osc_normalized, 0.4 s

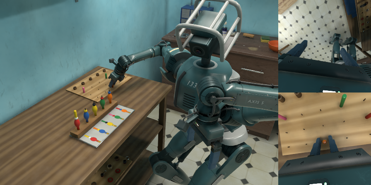R 336 -527 32, 32 -38 -87, -77 -64 0, 26. L 270 379 281, 0 0 -100, 0 -100 0, 110. Base. Camera 611 828 822, -27 -80 -53, -94 33 -2

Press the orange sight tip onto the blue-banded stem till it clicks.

[0.001, -0.001, -0.003, 0.000, 0.000, 0.000, 1.00, 0.000, 0.000, 0.000, 0.000, 0.000, 0.000, -1.00, 0.000, 0.000, 0.000]
